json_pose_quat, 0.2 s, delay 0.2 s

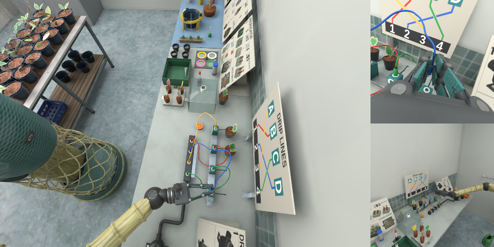R 1041 -157 165, 97 22 -3, 22 -98 0, 11. Base. Camera 990 -211 913, -9 43 -90, 99 8 -6
{"arm": {"position": [1.041, -0.157, 0.165], "rotation": [0.078, -0.715, -0.079, -0.691], "gripper": 0.011}, "base": [0.000, 0.000, 0.000]}

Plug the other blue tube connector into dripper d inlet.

{"arm": {"position": [1.051, -0.155, 0.144], "rotation": [0.078, -0.711, -0.077, -0.695], "gripper": 0.000}}
